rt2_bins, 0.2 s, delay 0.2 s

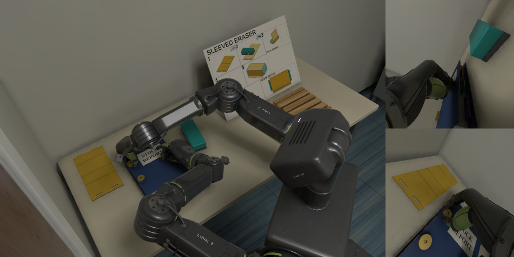R 623 -54 845, -1 1 -100, 98 -21 -1, 16, tips 14 32 124, 25 62 125, 6 63 125, -10 43 56, -22 41 51. L 510 -130 841, 70 12 -70, -62 59 -52, 0, tips 12 -46 122, 21 -51 126, 4 -51 126, -12 -47 122, -28 -85 109. Base. Camera 60 478 1748, 34 -61 -72, -90 -42 -7

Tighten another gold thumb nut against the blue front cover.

0 128 128 128 128 128 111 254 129 128 129 128 128 128 128 128 128 128 128 128 128 128 128 128 128 128 128 128 128 254 128 128 128 128 128 128 128 128 128 128 128 128 128 128 128 128 128 128
